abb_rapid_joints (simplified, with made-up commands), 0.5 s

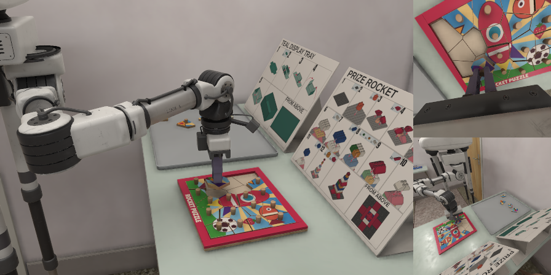R joints 82 91 -85 115 93 -94 37, 645 -187 58, 0 0 -100, -7 -100 0, 11. Torso joints 542. Base. Camera 472 -994 526, 17 90 -41, 98 -19 -2
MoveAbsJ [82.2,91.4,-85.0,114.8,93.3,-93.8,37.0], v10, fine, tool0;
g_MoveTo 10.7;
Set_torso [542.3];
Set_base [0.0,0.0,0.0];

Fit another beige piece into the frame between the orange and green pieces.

MoveAbsJ [82.5,90.3,-86.6,115.1,91.5,-92.9,37.4], v30, fine, tool0;
g_MoveTo 0.0;
Set_torso [543.4];
Set_base [0.0,-0.1,0.0];
